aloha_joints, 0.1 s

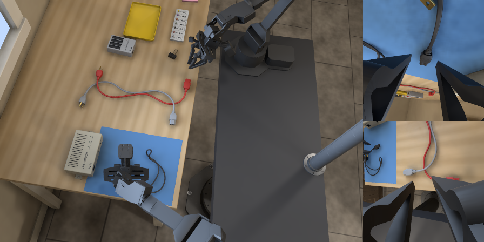R joints 36 -27 132 4 41 -153, 312 -276 188, 42 36 -83, 19 -93 -31, 26. L joints 32 37 79 36 46 -73, 500 97 38, 8 -55 -83, 99 12 2, 36. Camera 350 447 1257, -2 -42 -91, -99 -9 6
[0.552, 0.654, 1.384, 0.635, 0.804, -1.281, 0.55, 0.626, -0.478, 2.308, 0.071, 0.721, -2.678, 0.39]

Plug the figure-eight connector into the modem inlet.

[0.554, 0.664, 1.373, 0.635, 0.804, -1.266, 0.47, 0.626, -0.478, 2.308, 0.071, 0.721, -2.678, 0.38]
